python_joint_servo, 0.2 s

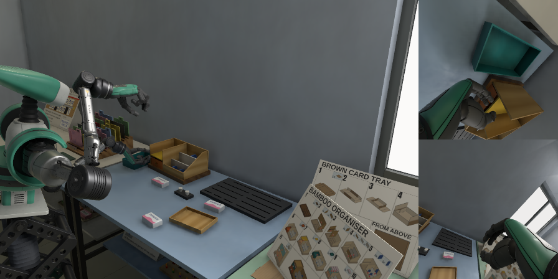R joints 89 73 -16 133 76 -98 46, 399 -268 1255, 50 0 -87, 87 1 50, 18, tips 15 30 124, 24 63 125, 7 63 125, -10 41 66, -21 39 59. L joints 18 2 11 107 20 -64 158, 631 274 855, 98 -19 4, -4 0 100, 18, tips 15 -30 125, 23 -64 126, 7 -64 125, -10 -41 66, -21 -39 59. Torso joints 205. Base. Camera -57 -1499 1605, 49 81 -33, 86 -51 1
right.servo_j([1.549, 1.282, -0.275, 2.329, 1.325, -1.719, 0.804])
right.gripper.move(0.018)
right.move_thumb(0.015, 0.030, 0.124)
right.move_index(0.024, 0.063, 0.125)
right.move_middle(0.007, 0.063, 0.125)
right.move_ring(-0.010, 0.041, 0.066)
right.move_little(-0.021, 0.039, 0.059)
left.servo_j([0.319, 0.042, 0.188, 1.871, 0.354, -1.113, 2.760])
left.gripper.move(0.018)
left.move_thumb(0.015, -0.030, 0.125)
left.move_index(0.023, -0.064, 0.126)
left.move_middle(0.007, -0.064, 0.125)
left.move_ring(-0.010, -0.041, 0.066)
left.move_little(-0.021, -0.039, 0.059)
torso.move(0.205)
base.move(0.000, 0.000, 0.000)

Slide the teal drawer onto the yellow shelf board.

right.servo_j([1.549, 1.282, -0.276, 2.328, 1.324, -1.718, 0.804])
right.move_thumb(0.015, 0.031, 0.124)
left.servo_j([0.363, 0.042, 0.190, 1.917, 0.279, -1.331, 2.862])
left.gripper.move(0.019)
left.move_little(-0.021, -0.039, 0.058)
